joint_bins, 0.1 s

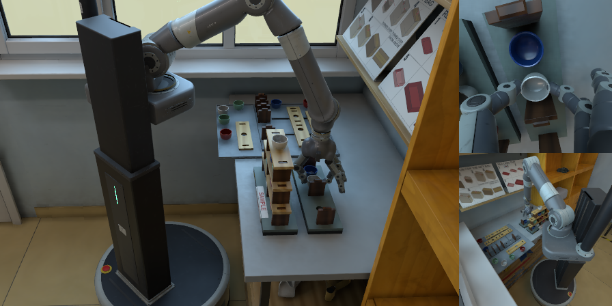R joints 54 52 -10 98 6 35 -24, 329 -497 60, 0 -2 -100, 54 -84 1, 40, tips 0 -33 176, 30 100 174, 0 30 178, -30 95 176. Torso joints 860. Base. Camera -738 -1117 1015, 59 57 -58, 70 -71 1

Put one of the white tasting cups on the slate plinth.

128 129 128 128 128 127 128 43 128 128 128 128 128 128 128 128 128 128 128 128 128 128 128 128
